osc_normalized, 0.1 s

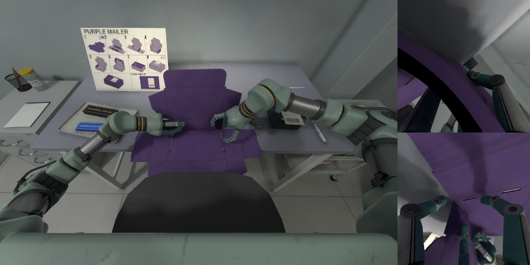R 489 -105 787, 17 38 -91, -70 70 16, 74, tips 0 -45 147, 39 22 147, -39 24 147. L 505 72 798, 28 -89 -36, 95 21 21, 1, tips 0 14 146, 2 -2 144, -7 0 146. Base. Head 0 53. Camera 98 0 1287, 60 0 -80, 0 -100 0

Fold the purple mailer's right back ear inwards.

[-0.037, -0.093, 0.043, -0.058, 0.059, 0.001, -0.06, 0.000, 0.000, 0.000, 0.000, 0.000, 0.000, 0.001, -0.001, -0.006, 0.000, 0.000, 0.000, 0.000, 0.000, 0.000, 0.95, 0.000, 0.006, 0.006, 0.006, 0.000, 0.012, -0.006, -0.006, 0.013, 0.000, 0.000, 0.000, 0.000, 0.000]
